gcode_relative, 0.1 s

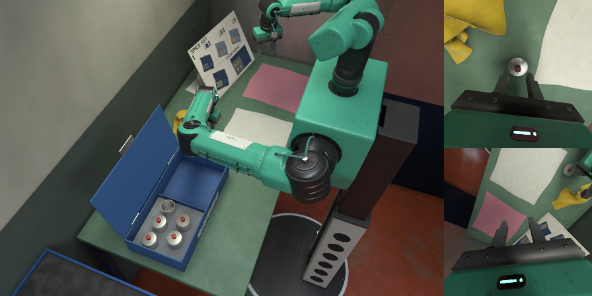R 382 -414 1220, -1 1 -100, 76 64 0, 44. L 554 -174 925, 0 1 -100, -100 0 0, 36. Base. Camera 84 794 2135, 24 -57 -78, -93 -37 -1

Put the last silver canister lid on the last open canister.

T2 G91 G1 X-0.4 Y0.5 Z-1.1
